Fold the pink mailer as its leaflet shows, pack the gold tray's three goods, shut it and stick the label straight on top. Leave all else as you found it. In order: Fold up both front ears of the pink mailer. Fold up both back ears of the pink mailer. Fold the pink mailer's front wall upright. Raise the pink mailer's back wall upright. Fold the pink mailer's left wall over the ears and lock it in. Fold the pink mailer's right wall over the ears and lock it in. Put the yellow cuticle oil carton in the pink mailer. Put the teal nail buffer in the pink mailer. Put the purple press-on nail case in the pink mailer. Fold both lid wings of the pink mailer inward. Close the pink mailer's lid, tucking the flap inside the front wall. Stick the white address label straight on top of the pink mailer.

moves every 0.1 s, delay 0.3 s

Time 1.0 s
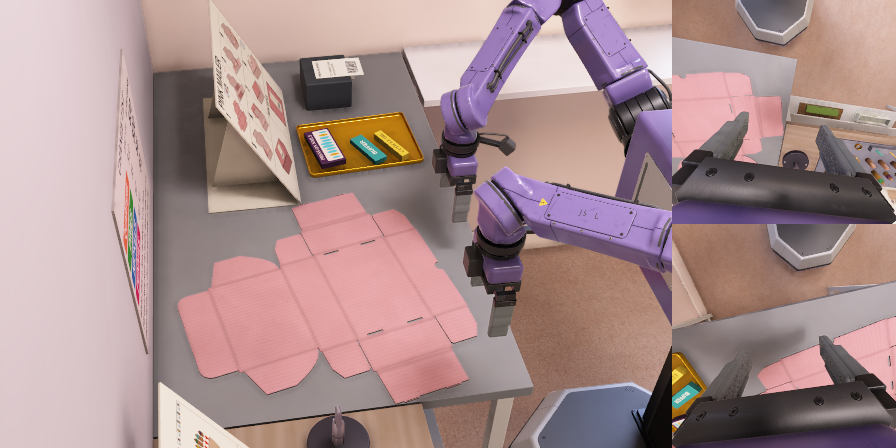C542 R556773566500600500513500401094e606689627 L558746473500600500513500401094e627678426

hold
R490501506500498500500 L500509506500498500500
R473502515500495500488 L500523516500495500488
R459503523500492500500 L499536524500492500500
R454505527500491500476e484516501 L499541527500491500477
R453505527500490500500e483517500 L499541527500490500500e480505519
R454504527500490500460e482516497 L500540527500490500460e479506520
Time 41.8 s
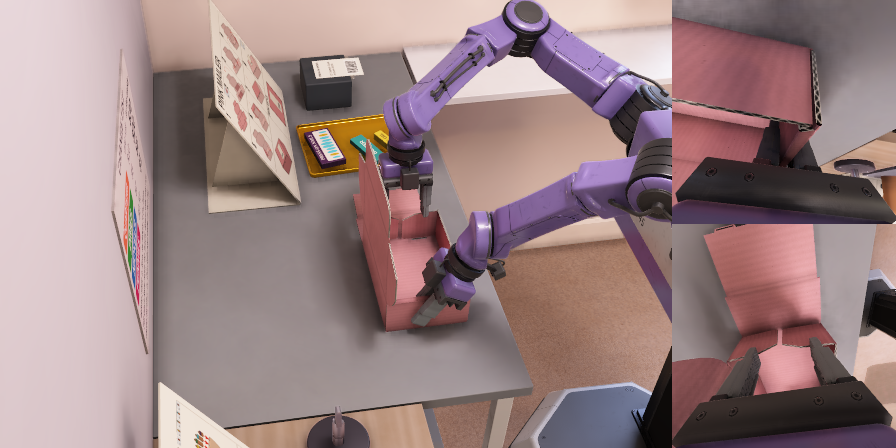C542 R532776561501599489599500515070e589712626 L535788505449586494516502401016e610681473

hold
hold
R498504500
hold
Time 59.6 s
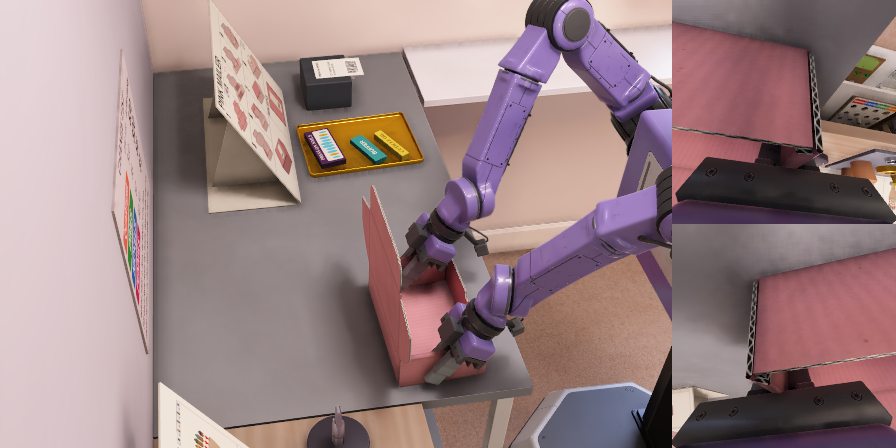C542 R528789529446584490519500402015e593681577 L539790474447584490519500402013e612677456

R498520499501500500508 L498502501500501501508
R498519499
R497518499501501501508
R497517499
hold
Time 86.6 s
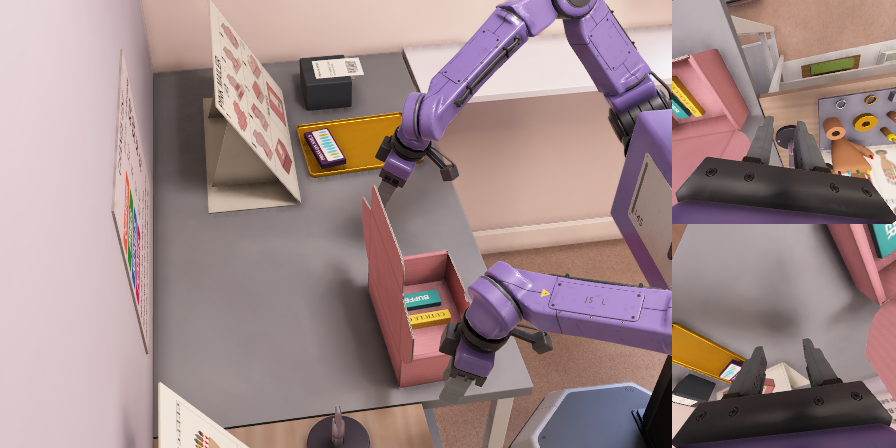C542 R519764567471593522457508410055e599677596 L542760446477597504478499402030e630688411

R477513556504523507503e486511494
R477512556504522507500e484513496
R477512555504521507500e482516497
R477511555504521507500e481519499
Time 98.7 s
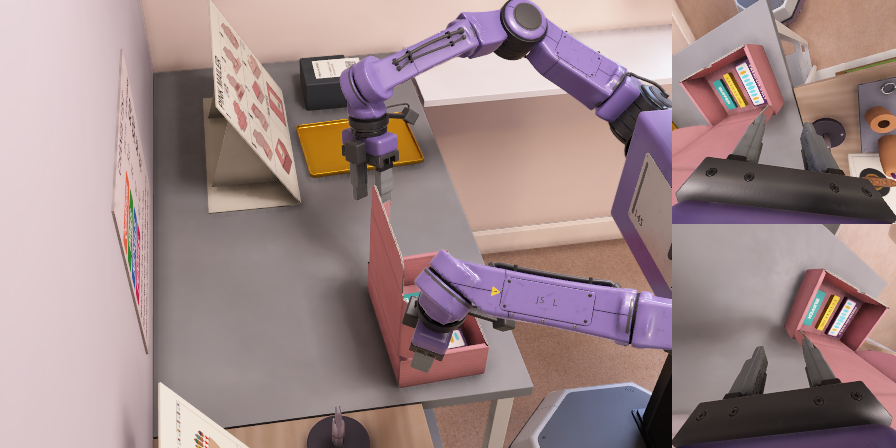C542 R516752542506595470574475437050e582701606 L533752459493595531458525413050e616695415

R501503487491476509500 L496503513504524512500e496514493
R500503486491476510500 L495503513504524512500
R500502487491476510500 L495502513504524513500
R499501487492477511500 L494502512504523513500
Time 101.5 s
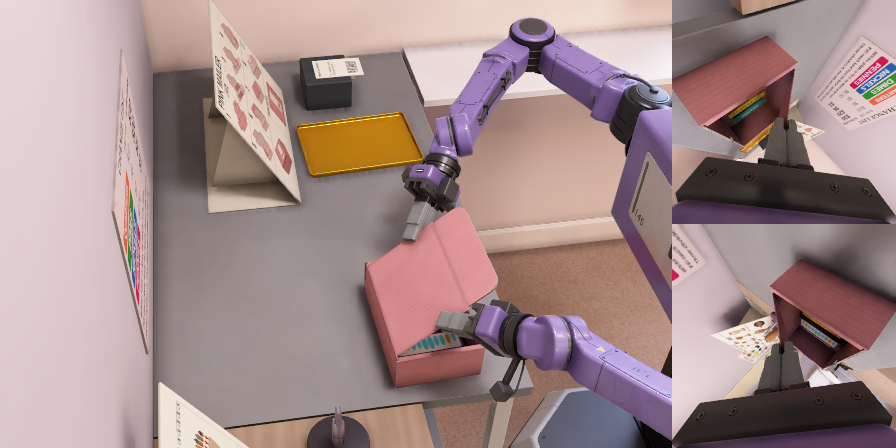C542 R533762526460544420559579513005e600730641 L543762480431543558441420488005e640724390

hold
hold
L499503505
R501502496 L500502503
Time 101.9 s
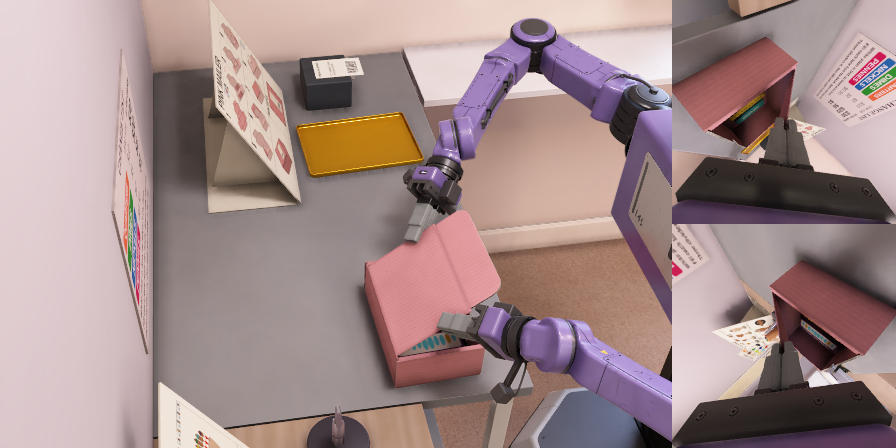C542 R533762526460543419559580514005e600730641 L543762480431543558441420489005e640724390

R501500498 L500501501502499497540
R501500499 L500501500502499498540
L500501500502499498540
L499500499501499499512
hold
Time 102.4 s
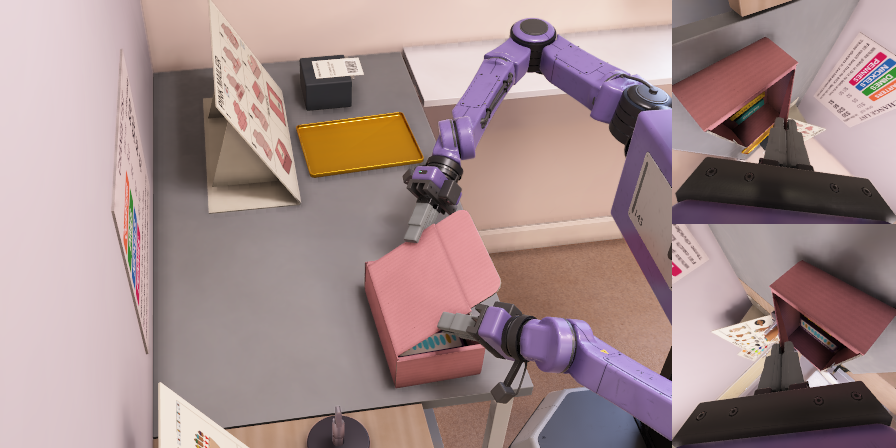C542 R533762526460544419560579514005e600730641 L543762480431544558440421489022e640724390

hold
L502499497
L514491486500499500500
L526481475499498498500
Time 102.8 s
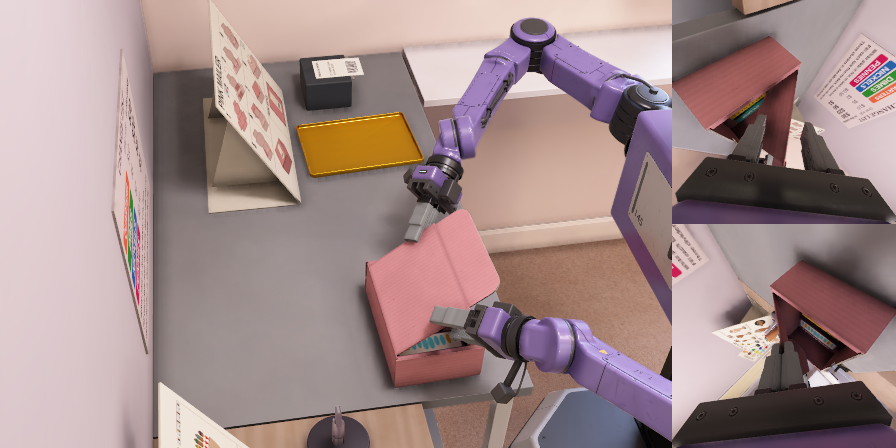C542 R533762526460544420560579513005e600730641 L543762480431544558440421488050e640724390

L524472477497496490500
L513470486495494480494
L502469496493491473500
L498470504491490469484
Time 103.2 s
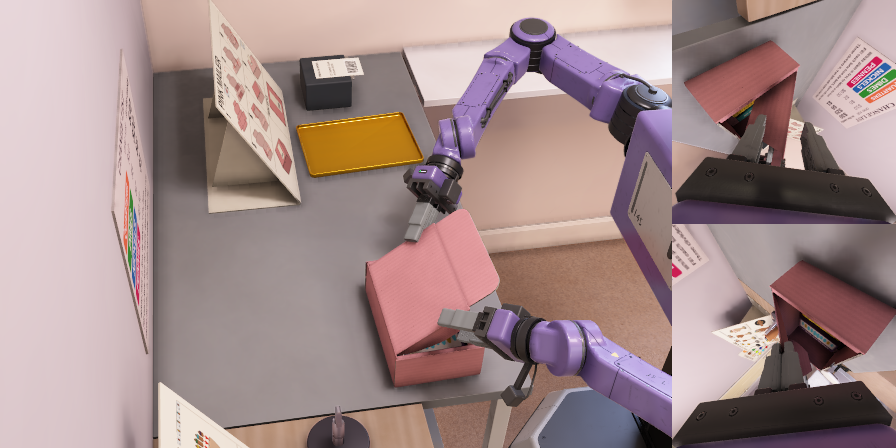C542 R533761526460544420560579514005e600730641 L549758474431545556438422487050e651726388

L500473519491491470500
L503478535491493472488
L505484548491494473500e451445548
L506488555492495474492
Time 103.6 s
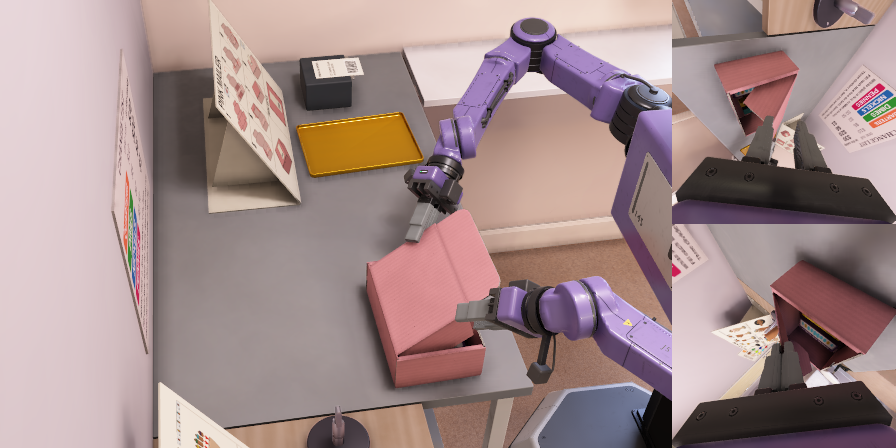C542 R534761526460544419560579513005e600730641 L550747473445571545418446484029e640710393

L505494558493496476500
L504499559493498478492
L502505559493499480500
L501510556494499482500e463492563
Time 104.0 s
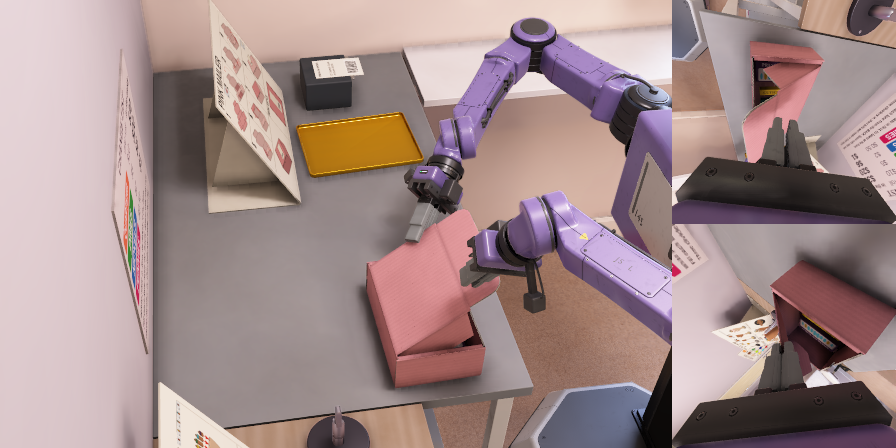C542 R534761526460544419560579513005e600730641 L552741490470590533405475481008e622692413

L505516539496499489500e477500540
L510521520498500496500e491503514
L513524505500500502500
L513525500500500503500
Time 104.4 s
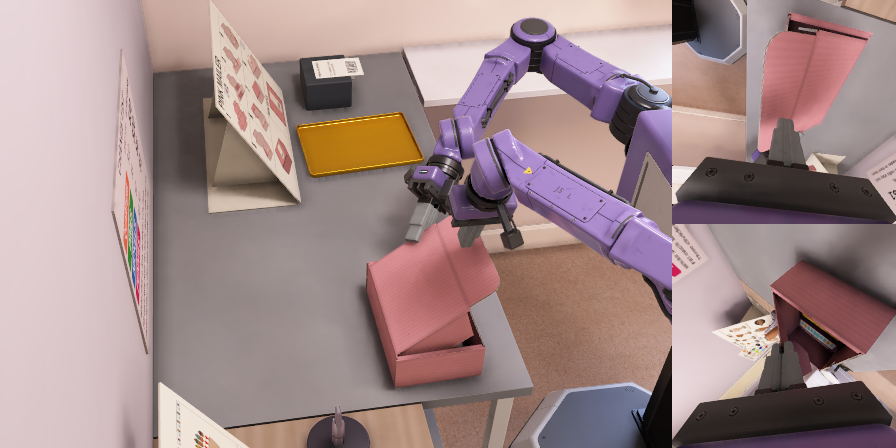C542 R534761526460544419560579513005e600730641 L552743511493597524402498480000e609687435

L509527501500500504500
L505529502499500504500
L498530500499500504500
L494531498499500504500
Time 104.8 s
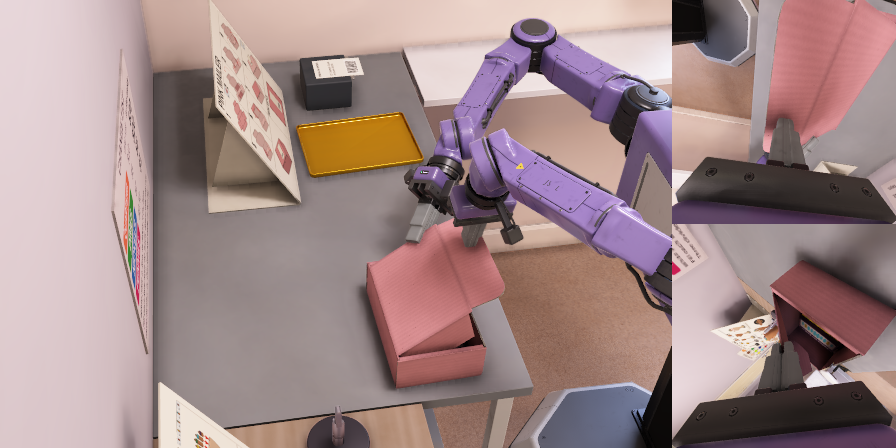C542 R534762526461544419559580515005e600730641 L556751514492597523402497480000e609687434

L491531498500501504500e491510500
L492532498500501503500e490511500
L493532498499500504500e491509501
L496531499499500505500
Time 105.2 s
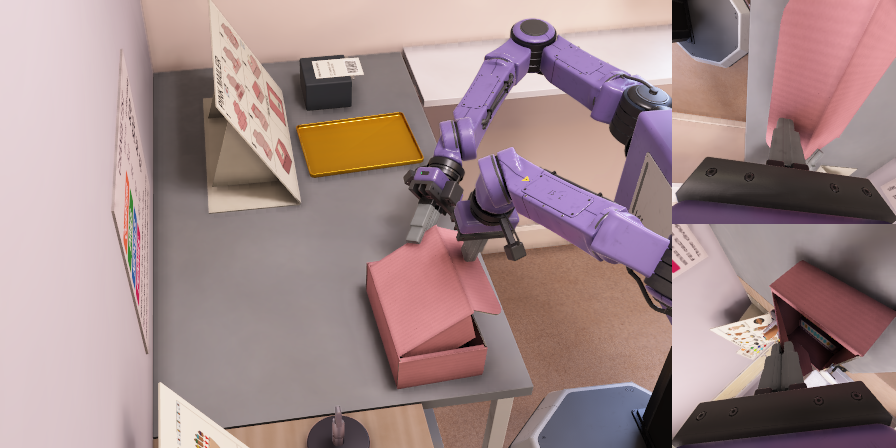C542 R534762526460543419558580515005e600730641 L556760514486597522403490480000e608688434

L498527500499500506500
L499521500499500507500
L499513499
hold
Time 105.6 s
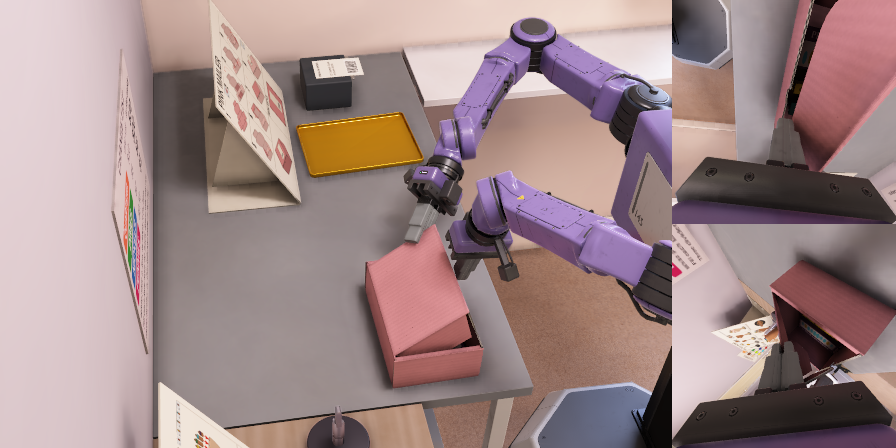C542 R533762526460544420560579514005e600730641 L554771514481596521403485481000e605691435

hold
L500504500
hold
hold
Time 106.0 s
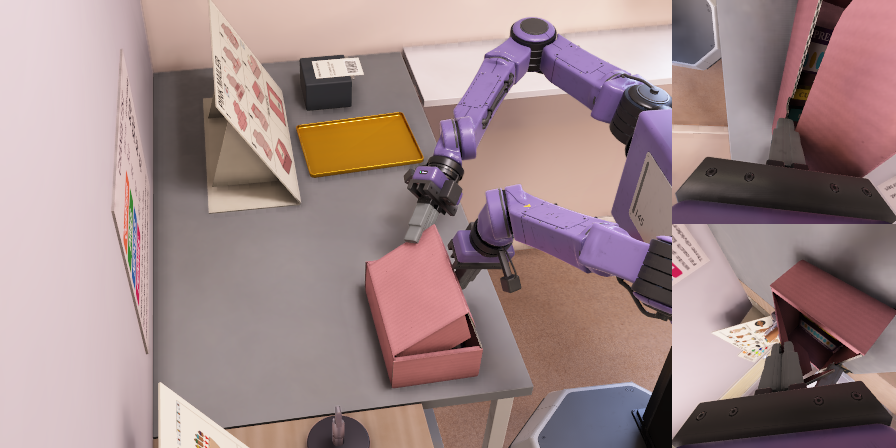C542 R533762526459544420560579514004e600729640 L553775514475595520404479480000e606690436

hold
R501501500498499498512
hold
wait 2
R501502499504500499500
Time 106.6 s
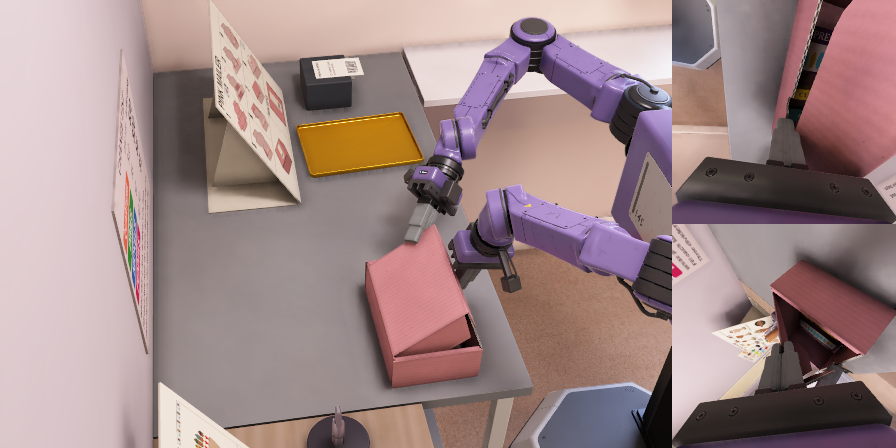C542 R533762526460544420560579514017e600730641 L553775514475595520404479480000e606690436

R504506498513501498500
R506508499521500497507
R506509500524499496500
R507509502525495496519
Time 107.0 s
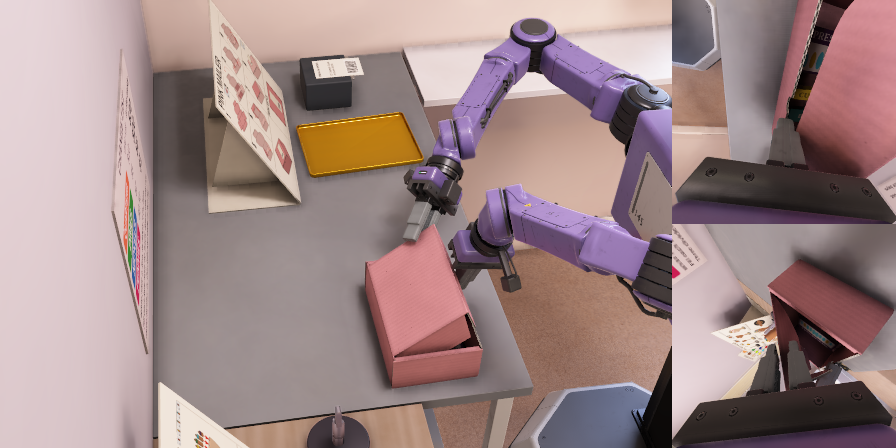C542 R534762526461547421561578515016e599728640 L553775514475595519404479480000e606689436

R507508505525492495500
R505506508523488495513
R506508510522486495500
R504509511520484496510
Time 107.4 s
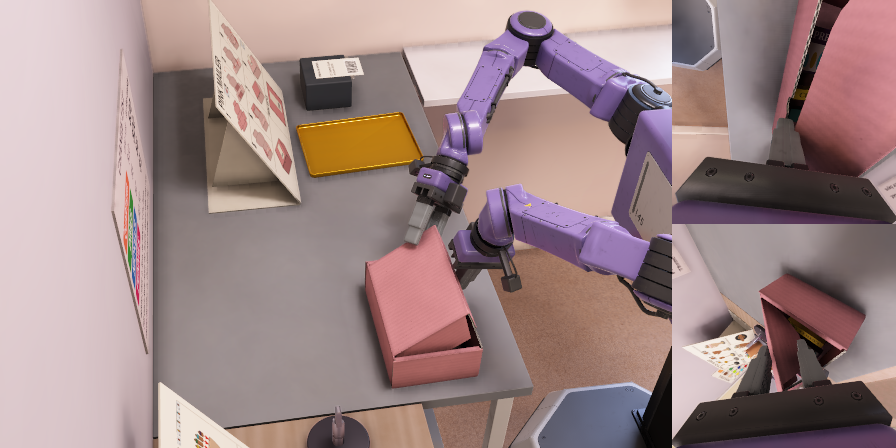C542 R536764527464569437563568538040e594721634 L554775514475595519404479480000e606690436

R505513512519483497500e489496487
R505518510516486496505
R508526509513492494500
R508528505509497494500 L500498499500501500500
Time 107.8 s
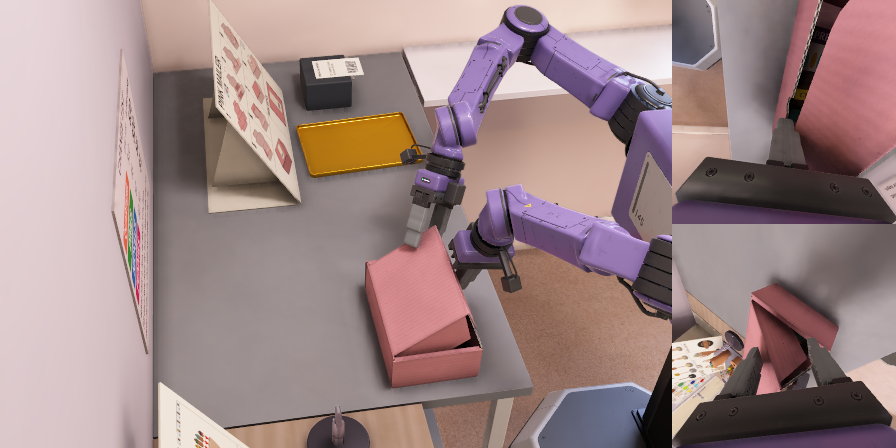C542 R538765529477584452556552564066e590716629 L554775514475595520404479481000e606690436

R504524503 L505487497500502502500
R502523501 L509479491500503502500
R502521501 L510477483
R501516501 L510482476500501499500
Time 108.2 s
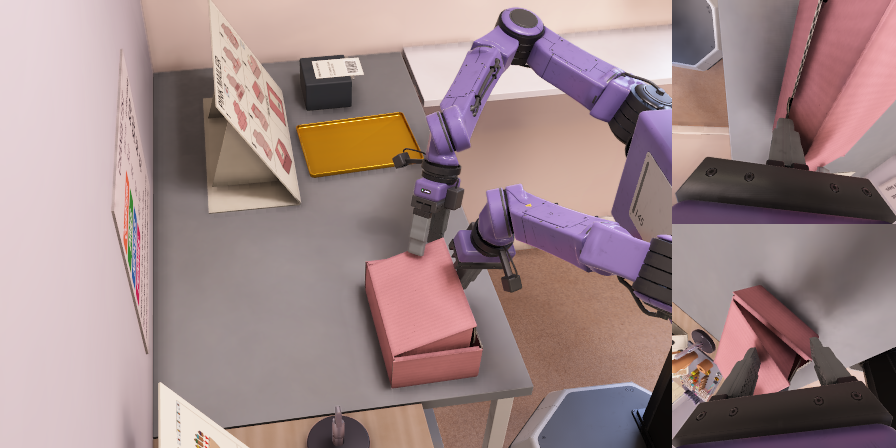C542 R540772532486591461552540576070e588717626 L554774514476595519404479481000e607689435

R501510500501500500503 L508485472500500497500e516503471
R500495500 L508486470500500496500
R500478500 L508486469501500496500
R500461500500500499500e503487499 L507489475501500497500
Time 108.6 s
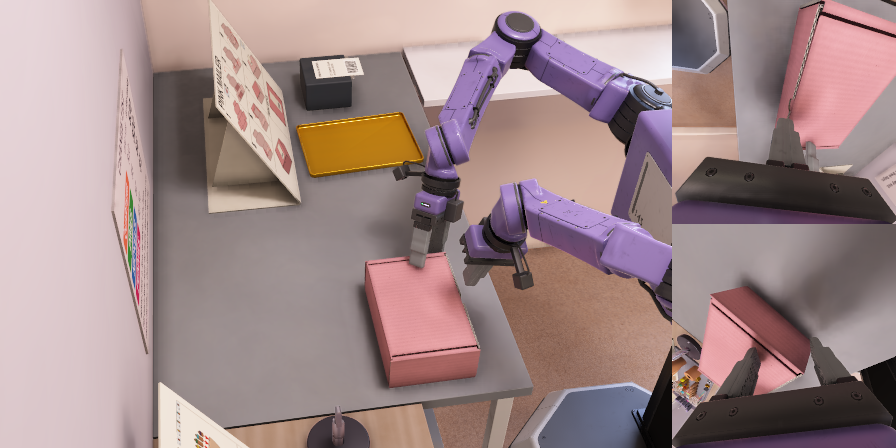C542 R541779532486592462552539576070e587719626 L558767507475595520404478483000e613687427

R501453500e504485499 L505494486
R501461500e503488498 L502498495
R499479500 L500500500499500499500
R499494500
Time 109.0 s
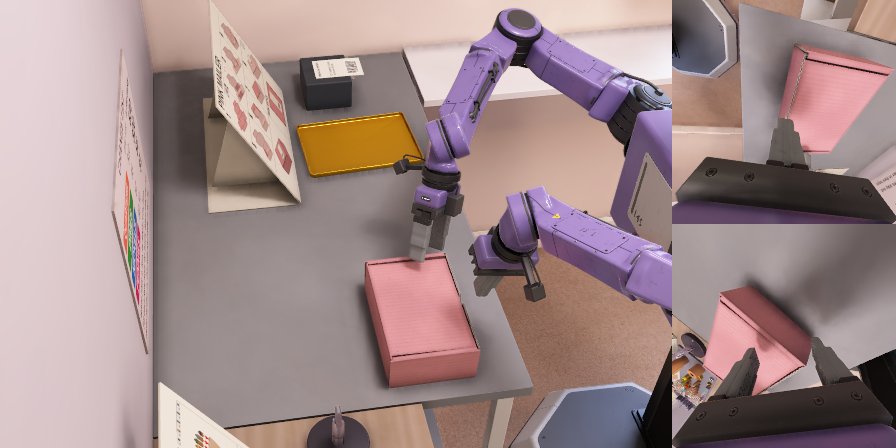C542 R541770532486592463552539576073e588715626 L561762497479595522403482483000e619689418

hold
hold
hold
hold
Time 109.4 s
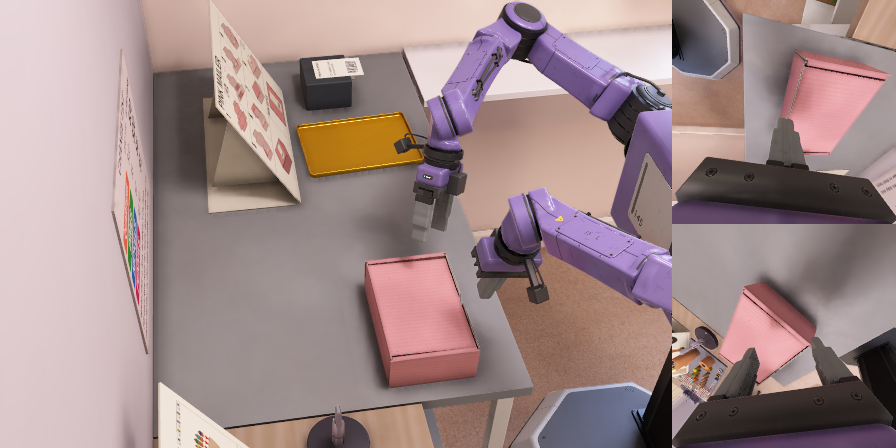C542 R541762532487592463552538576073e589713626 L561762497480596521403483483000e619689418

hold
R500500500
R499500504500501501500
R496500524500507505500
R492501546500513509497
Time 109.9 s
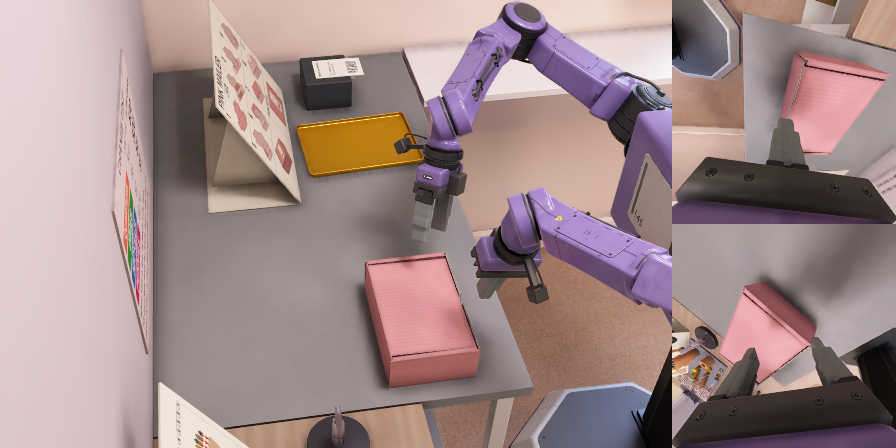C542 R541762532487592463552538576073e589713626 L561762497480596521403483483000e619689418

R489500561500518512500
R489500566500518512495
R489500566500517512500
R490500565500516511496
